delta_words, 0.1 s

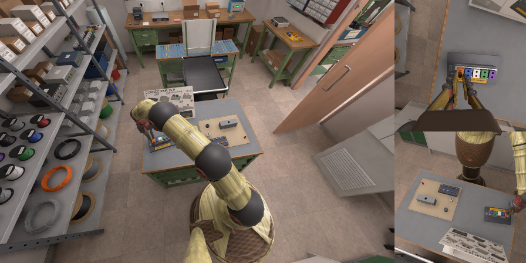R -356 899 514, 1 100 -1, 89 0 46, 10. Base. Camera 1027, 0 85 53, 100 -1 0

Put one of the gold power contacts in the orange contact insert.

R left 1 down 4 away 1 close 5 B500500500
